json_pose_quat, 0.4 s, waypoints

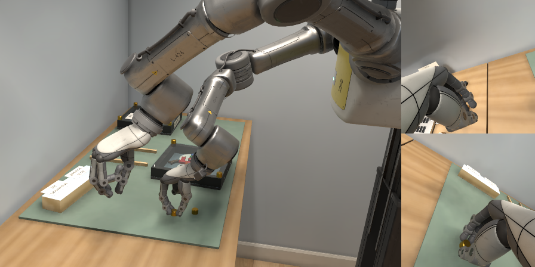R 528 216 52, 0 0 -100, 94 -34 0, 10, tips 16 37 134, 26 63 135, 7 65 136, -11 45 61. L 623 420 209, 0 0 -100, -87 -49 0, 5, tips 17 -40 135, 26 -61 135, 6 -61 136, -11 -43 71. Base. Camera 353 1172 635, 12 -93 -35, -99 -15 6
{"right": {"position": [0.528, 0.216, 0.052], "rotation": [0.001, -0.819, -0.573, 0.000], "gripper": 0.010, "thumb": [0.016, 0.037, 0.134], "index": [0.026, 0.063, 0.135], "middle": [0.007, 0.065, 0.136], "ring": [-0.011, 0.045, 0.061]}, "left": {"position": [0.623, 0.420, 0.209], "rotation": [0.002, -0.863, 0.505, -0.002], "gripper": 0.005, "thumb": [0.017, -0.040, 0.135], "index": [0.026, -0.061, 0.135], "middle": [0.006, -0.061, 0.136], "ring": [-0.011, -0.043, 0.071]}, "base": [0.000, 0.000, 0.000]}

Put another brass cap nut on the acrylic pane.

{"right": {"position": [0.528, 0.216, 0.102], "rotation": [0.002, -0.819, -0.573, 0.002], "gripper": 0.000, "thumb": [0.017, 0.053, 0.129], "index": [0.025, 0.056, 0.133], "middle": [0.006, 0.055, 0.132], "ring": [-0.011, 0.046, 0.060]}, "left": {"gripper": 0.006, "index": [0.026, -0.062, 0.135], "middle": [0.007, -0.062, 0.136], "ring": [-0.011, -0.043, 0.072]}}
